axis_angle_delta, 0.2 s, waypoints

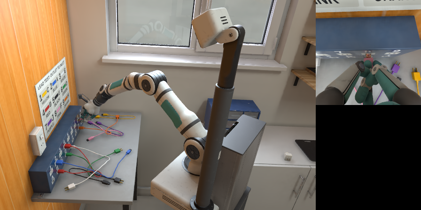R 846 29 104, 51 39 -77, -15 -83 -53, 18, tips 0 24 109, -23 9 81, 12 14 146, 4 -8 128, -17 -5 145. Base. Camera -285 824 944, 51 -71 -48, -80 -60 5

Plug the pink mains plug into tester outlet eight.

position: 0.2 0.1 0.2; rotation: 0.62 -0.78 0.00 8.0; gripper: 1.4; thumb: 0.0 0.4 -0.9; index: 0.3 -0.2 1.2; middle: -1.3 -1.6 -1.2; ring: 0.5 -0.4 -0.7; little: 1.9 0.8 -1.3
base: 0.0 0.0 0.0
